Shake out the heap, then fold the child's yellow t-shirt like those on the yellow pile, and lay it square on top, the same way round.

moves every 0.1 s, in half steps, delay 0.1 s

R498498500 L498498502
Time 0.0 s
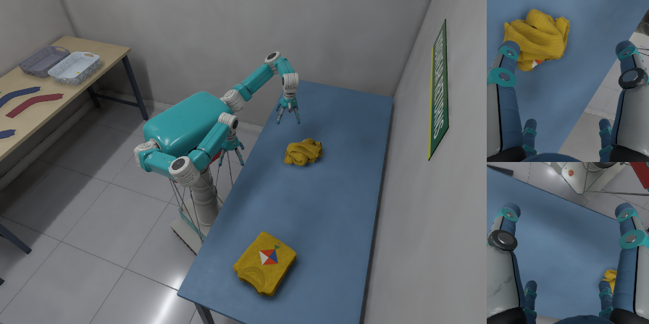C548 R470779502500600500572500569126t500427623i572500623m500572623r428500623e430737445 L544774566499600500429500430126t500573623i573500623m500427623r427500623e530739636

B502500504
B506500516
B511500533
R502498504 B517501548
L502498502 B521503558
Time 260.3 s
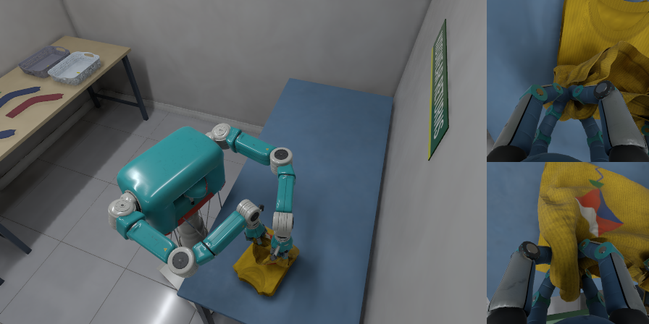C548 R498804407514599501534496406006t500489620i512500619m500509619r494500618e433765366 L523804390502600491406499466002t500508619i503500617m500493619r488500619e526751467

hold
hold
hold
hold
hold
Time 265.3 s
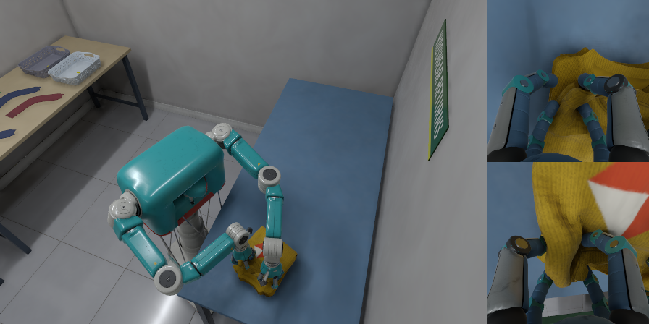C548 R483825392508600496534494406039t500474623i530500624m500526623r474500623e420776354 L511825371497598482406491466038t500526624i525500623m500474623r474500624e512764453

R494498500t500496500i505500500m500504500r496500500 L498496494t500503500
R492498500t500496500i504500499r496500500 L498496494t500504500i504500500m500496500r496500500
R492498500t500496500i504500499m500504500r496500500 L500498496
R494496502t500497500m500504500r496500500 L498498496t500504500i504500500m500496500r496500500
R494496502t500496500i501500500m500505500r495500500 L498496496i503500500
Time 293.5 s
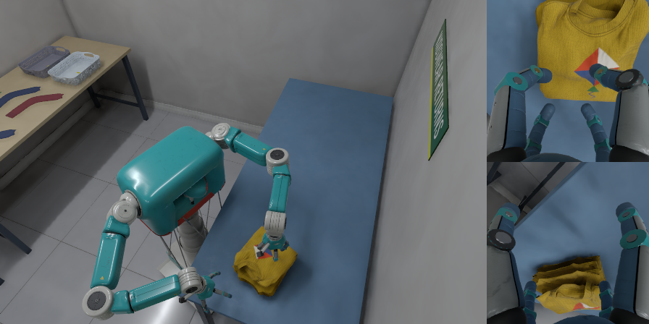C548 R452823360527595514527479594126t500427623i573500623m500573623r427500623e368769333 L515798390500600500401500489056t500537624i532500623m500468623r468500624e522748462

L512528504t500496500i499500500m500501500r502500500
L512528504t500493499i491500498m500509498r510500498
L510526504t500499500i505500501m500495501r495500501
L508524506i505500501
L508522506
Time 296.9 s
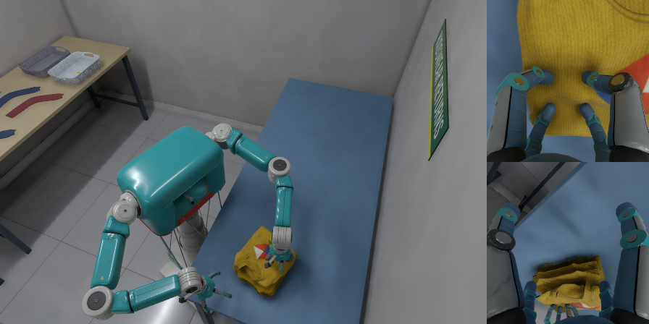C548 R452823360527595514527479594126t500427623i573500623m500573623r427500623e368769333 L522826392500600500401500490048t500530623i530500623m500469623r470500623e524763464

L500482502
L500480502
L498480502
L498478502
L498478502
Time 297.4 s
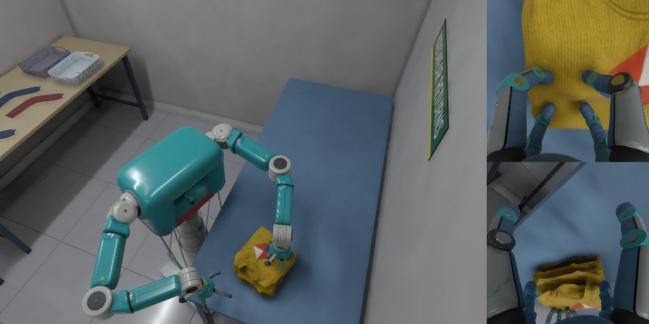C548 R452823360527595514527479594126t500427623i573500623m500573623r427500623e368769333 L522823393500600500401500490048t500530624i530500623m500469623r470500623e524761465

L498478502
L492478504
L484478508
L474478514
L466480520
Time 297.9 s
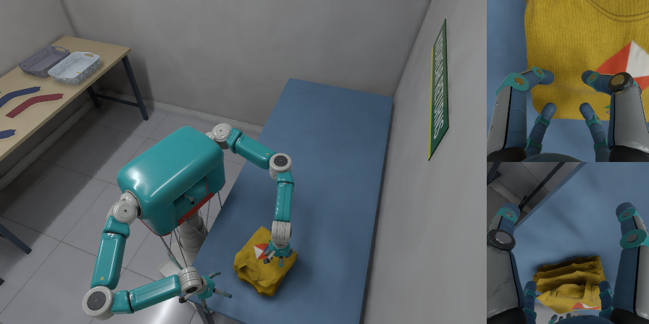C548 R452823360527595514527479594126t500427623i573500623m500573623r427500623e368769333 L520817393500600500401500490048t500530624i530500623m500469623r470500623e525758466

L460484522
L458490522
L456496522
L458502522
L460510520
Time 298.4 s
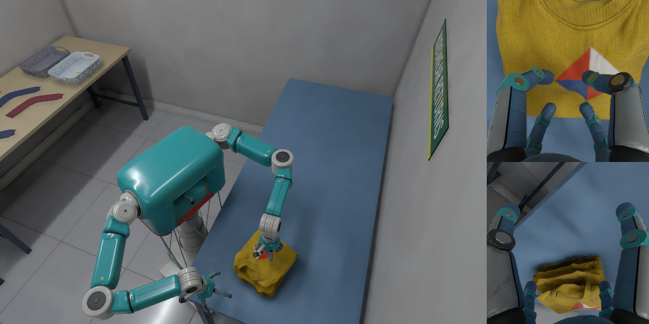C548 R452823360527595514527479594126t500427623i573500623m500573623r427500623e368769333 L510815398500600500401500490048t500530624i530500623m500469623r470500623e527756469

L462514518
L472514514
L482514510
L490516504
L496518502
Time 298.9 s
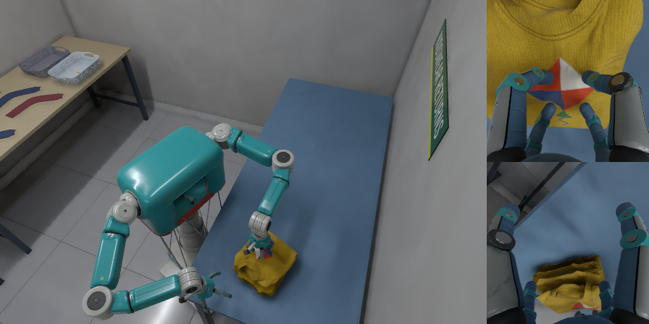C548 R452823360527595514527479594126t500427623i573500623m500573623r427500623e368769333 L502818402500600500401500490048t500530624i530500623m500469623r470500623e528758470

L500518500
L500518502
L500516502
L498514500
L498512500
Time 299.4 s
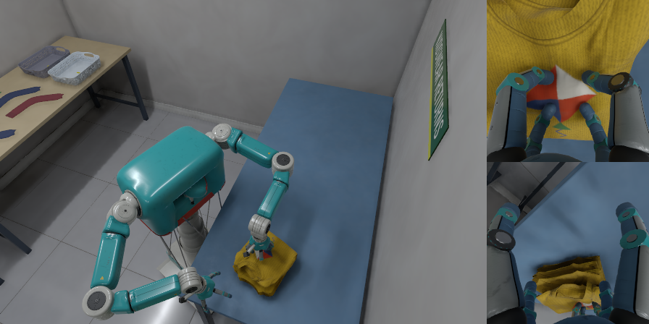C548 R452823360527595514527479594126t500427623i573500623m500573623r427500623e368769333 L502824402500600500401500490048t500530624i530500623m500469623r470500623e528761469

L498510502
L500506502
Lt500500499
hold
Lt500501500
Lr500500501
hold
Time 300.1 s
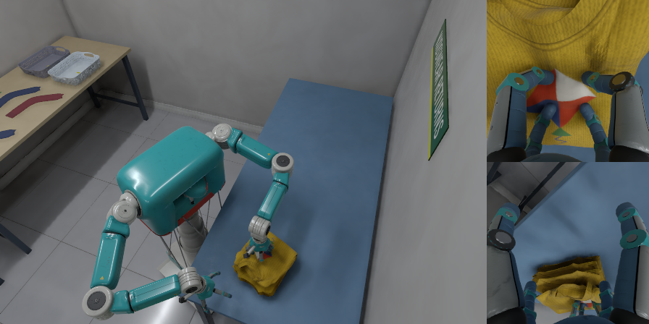C548 R452823360527595514527479594126t500427623i573500623m500573623r427500623e368769333 L502826402500600500401500490048t500530623i530500623m500469623r470500623e527762469

hold
Lr499500500
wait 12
Lt500501501
hold
hold
hold
Lt500501500m500500501r499500501
hold
hold
Li501500501
hold
Lr499500500
Lm500500499
hold
Li499500500
Lm500499500
Li500500499
Li500500499
Lt500500499
hold
hold
hold
Lt500501501r498500500
L498496502
L498488502
L498480502m500499501r499500500
L500476500
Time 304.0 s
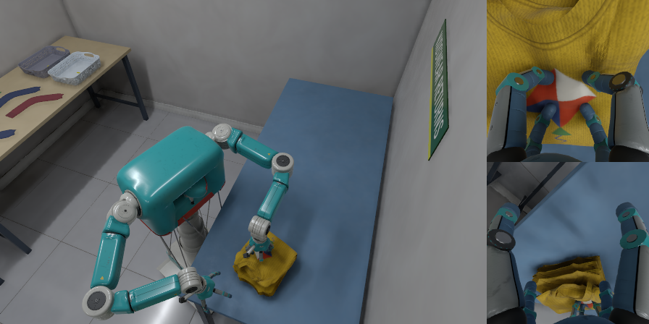C548 R452823360527595514527479594126t500427623i573500623m500573623r427500623e368769333 L502825402500600500401500490048t500531623i530500623m500470623r469500623e528762469

L500472500498498498500
L498472500t500499500m500501500r501500500
L498472502500500500500
L498470502
L500468500t500508500i508500500m500493499r493500500
